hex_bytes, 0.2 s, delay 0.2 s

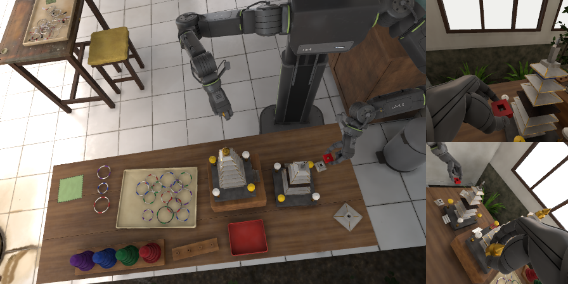R -76 899 526, 0 100 0, 42 0 -91, 18, tips 14 24 104, 20 54 105, 6 55 105, -9 36 47, -18 35 43. L 302 1058 389, -63 76 -12, -19 0 98, 15, tips 12 -20 104, 13 -58 105, 6 -37 53, -9 -36 47, -18 -35 43. Base. Camera 2073, -12 90 41, 99 14 0

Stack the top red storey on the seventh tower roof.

800800800800800800F6F80080080080080080080080080080080080080080080065287A96D8448027ADFE9800800800800800800800800800800800800800800800800800800
